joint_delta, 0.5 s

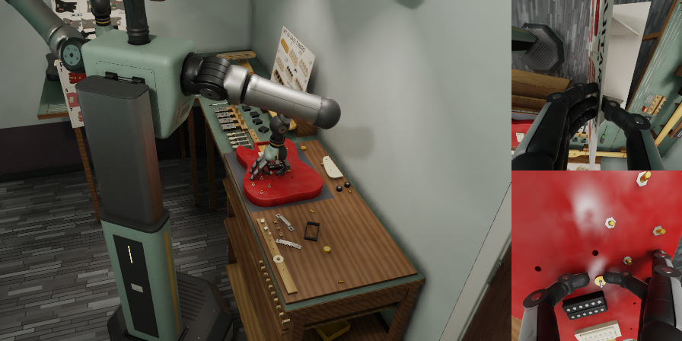R joints 36 74 -68 117 -67 -21 9, 333 -354 58, -3 7 -100, -42 90 8, 18, tips 0 -19 129, 23 85 142, 0 16 131, -23 83 142. L joints 157 63 -147 118 -84 21 -3, 432 414 402, 6 5 -100, 72 69 8, 0, tips 0 9 144, 23 -6 146, 0 -6 146, -23 -6 146. Torso joints 870. Base. Camera -1059 -747 1122, 77 26 -59, 33 -94 2

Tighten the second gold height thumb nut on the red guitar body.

R508471503507476479533499t500501499i500494502m500500500r500498500 L503501501503498500501500t500478487i500515492m500513493r500514493
